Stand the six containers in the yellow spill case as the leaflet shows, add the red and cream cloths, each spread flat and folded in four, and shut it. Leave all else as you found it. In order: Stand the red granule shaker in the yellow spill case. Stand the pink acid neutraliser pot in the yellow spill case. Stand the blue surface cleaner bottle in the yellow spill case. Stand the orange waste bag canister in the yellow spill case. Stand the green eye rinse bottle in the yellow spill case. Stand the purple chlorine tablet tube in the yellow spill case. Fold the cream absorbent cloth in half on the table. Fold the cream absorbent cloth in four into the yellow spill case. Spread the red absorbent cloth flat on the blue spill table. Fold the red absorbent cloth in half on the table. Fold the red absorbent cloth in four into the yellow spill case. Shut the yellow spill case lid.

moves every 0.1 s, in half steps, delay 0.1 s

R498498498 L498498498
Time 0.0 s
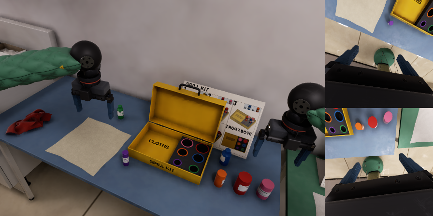C538 R594630359500600500597500474110e668594258 L450629401500600500597500474110e335592350

B500502500
B502507499
R498496498 B504515497
B505523495
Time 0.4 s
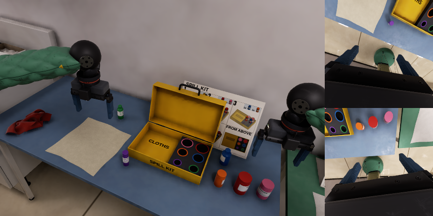C538 R593630360500600500597500474110e667594259 L449629402500600500597500474110e334592351

L494500501 B507530494
B509536493
B510543492
B511549491
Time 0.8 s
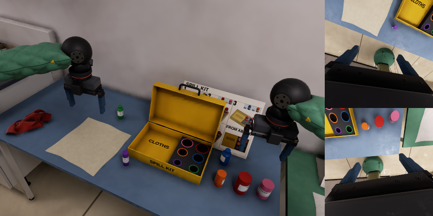C538 R582630365500600500596500472110e653594263 L438629410500600500596500472110e322592362

B513553490
B514558489
B515561488
B515564488
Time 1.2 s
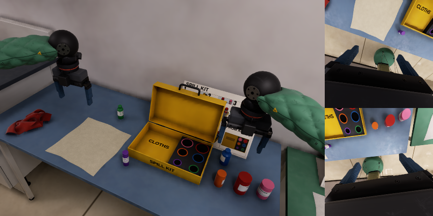C538 R567630372500600500595500470110e638594267 L425629421500600500595500469110e310592374

B516567488
B516566488
B516566487
B516565487
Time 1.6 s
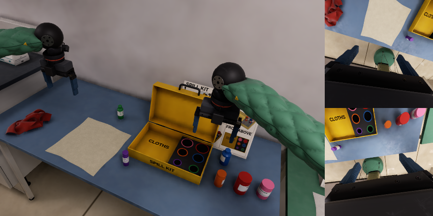C538 R546630384500600500594500466110e610594276 L405629439500600500594500466110e287592399

B515562488
B514559489
B513556490
B512550491
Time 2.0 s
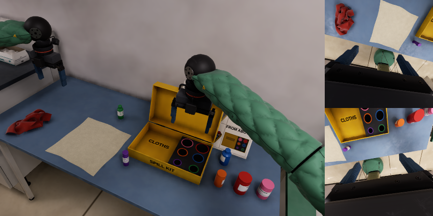C538 R528630394500600500593500462110e589594284 L390629454500600500593500462110e270592418

B511544492
B510539492
B508532494
B506525495
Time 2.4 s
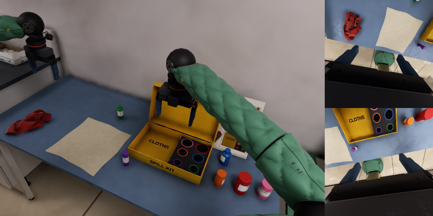C538 R517630401500600500592500460110e576594290 L380629464500600500592500460110e260592430

B503516497
B502510498
hold
hold
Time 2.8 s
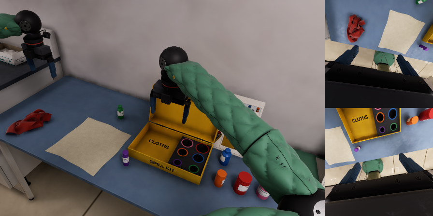C538 R514630403500600500592500460110e572594291 L377629467500600500592500460110e257592434

hold
hold
hold
hold
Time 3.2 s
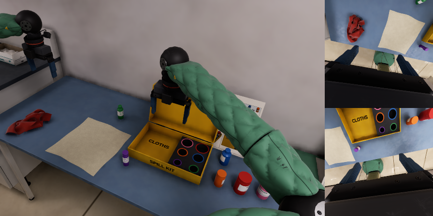C538 R514630403500600500592500460110e572594292 L378629467500600500592500460110e257592434

R525514493500502500468
R556532488500504500500
R582548483500506500500
R595554481500506500500
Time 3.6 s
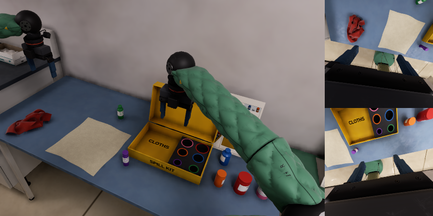C538 R524636402500600499591500458078e573599286 L377629467500600500592500460110e257592434

R597554481502506500500e507530457
R597556483500506500500e504522464
R597556483500506498500
R597556483500506498500
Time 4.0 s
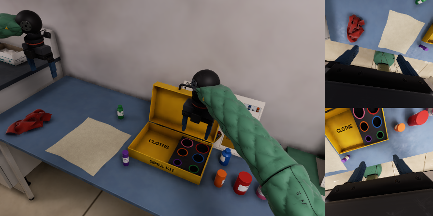C538 R545649398499600499589500454078e574604275 L378629466500600500592500460110e257592434

R595554483502506498500
R595556483500506498500
R595556481500506500500
R595554483500506500500e501516492
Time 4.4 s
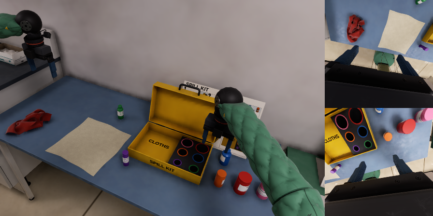C538 R566661395499600500587500450078e575610268 L378629466500600500592500460110e257592434

R595554483500506498500e500510496
R592552485502506498500
R595556483502506498500
R591556482500506498500
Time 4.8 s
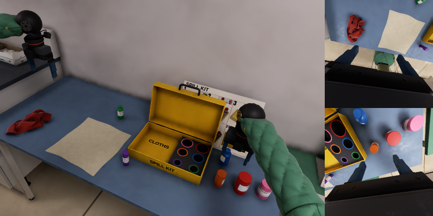C538 R586674392499600500584501446078e575613265 L378629466500600500592500460110e257592434

R580562485500506498500
R562566489
R533562494500502498500
R508550497e499508524
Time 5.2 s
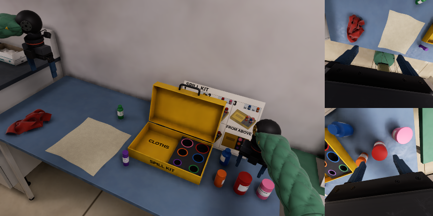C538 R600688389500600500583500444078e575617265 L378629466500600500592500460110e257592434

R496528500
hold
hold
hold
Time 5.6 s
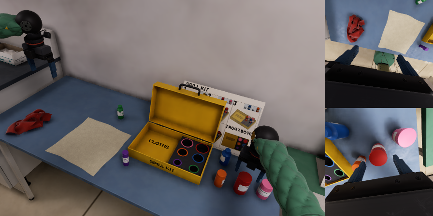C538 R600692389500600500583500444078e575617266 L378629466500600500592500460110e257592434

hold
R498496500
R496494500
R494492499
R496492500
hold
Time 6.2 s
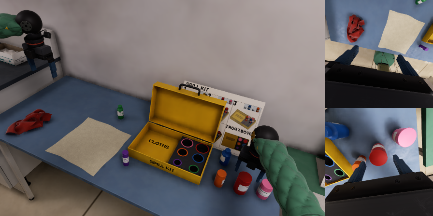C538 R600692390500600500583500444078e575617266 L378629466500600500592500460110e257592434

hold
R498514502
R498532502
R498544502
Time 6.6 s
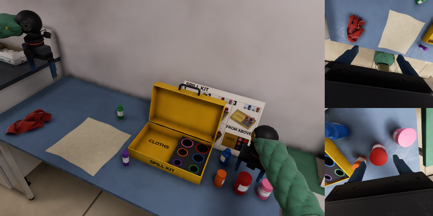C538 R600694390500600500583500444078e575618267 L378629466500600500592500460110e257592434

R498542500
R496538500
R498530500
R498516500
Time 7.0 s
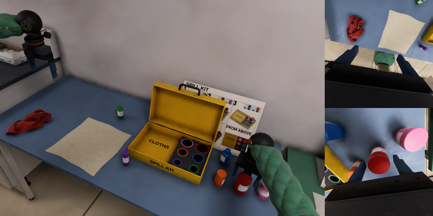C538 R600703390500600500583500444078e575620268 L378629466500600500592500460110e257592434

hold
hold
R496494498500500500469
hold
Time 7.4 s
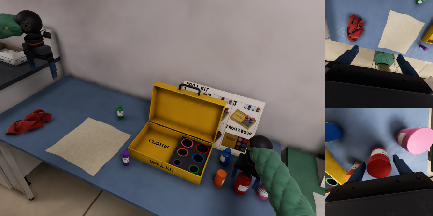C538 R600705390500600500583500444078e575620268 L378629466500600500592500460110e257592434

hold
R498496500
hold
hold
hold
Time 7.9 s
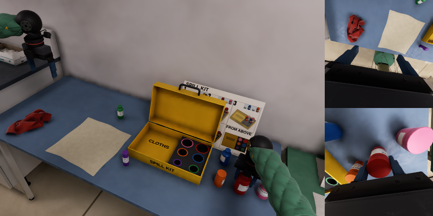C538 R600705390500600500583500444055e575620268 L378629466500600500592500460110e257592434

R498496500500500500490
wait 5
R498466498
R496434502
R486410515500498500500e502478516
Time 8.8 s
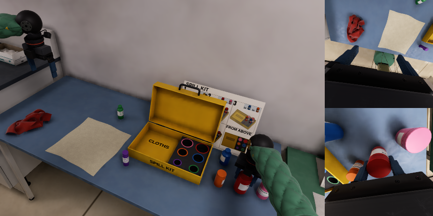C538 R600699390500600500583500444055e575619267 L378629467500600500592500460110e257592434

R472410529500496500500e500476534
R455428555500494500500e501482561
R441458576500492500500e499488578
R434476585500492500500
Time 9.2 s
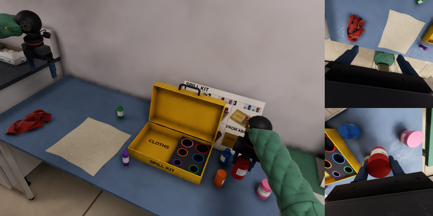C538 R592685401500600500585500447055e575615276 L378629466500600500592500460110e257592434

R431478587500490500500
R431478587500490500500
R431478587502490498500
R432478585502492498500
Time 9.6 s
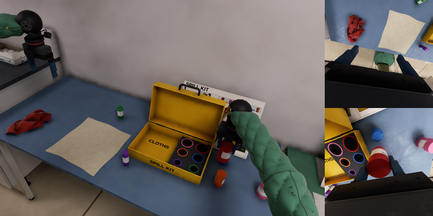C538 R580682417500600500588500453055e574613288 L378629467500600500592500460110e257592434

R434480583502492500500e480490598
R436490581500492500500e478494602 Le509502507
R443504574500492500500e477506594
R462528546e482514564
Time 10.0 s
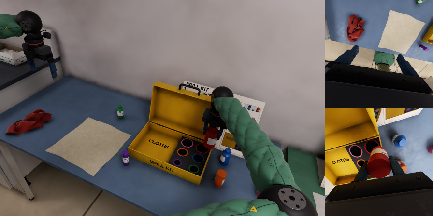C538 R566680435500600500591500458055e571612305 L378629467500600500592500460110e257593434

R486550513
R498542498
R500528496
R500512498
